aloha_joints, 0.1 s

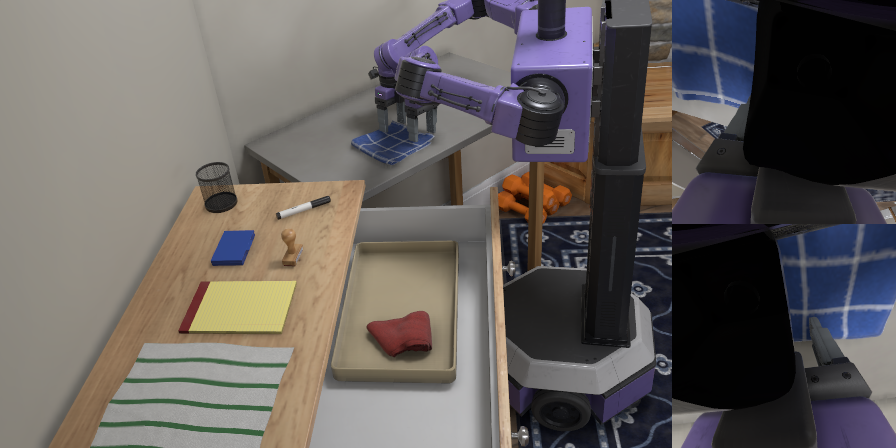R joints 93 54 77 105 -65 -86 -74, 521 -188 92, 4 7 -100, 50 86 8, 69. L joints 102 -16 69 74 -49 -91 83, 421 -133 92, 4 8 -100, -50 -86 -9, 68. Torso joints 633. Base. Camera 30 1670 1093, 30 -76 -57, -95 -27 -14
[1.773, -0.275, 1.201, 1.293, -0.853, -1.581, 1.441, 0.73, 1.626, 0.937, 1.340, 1.825, -1.129, -1.509, -1.299, 0.74, 0.633, 0.000, 0.000, 0.000]

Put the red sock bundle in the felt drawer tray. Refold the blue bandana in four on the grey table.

[1.751, -0.259, 1.183, 1.302, -0.887, -1.555, 1.428, 0.73, 1.602, 0.906, 1.331, 1.797, -1.160, -1.474, -1.309, 0.74, 0.633, 0.000, 0.000, 0.000]
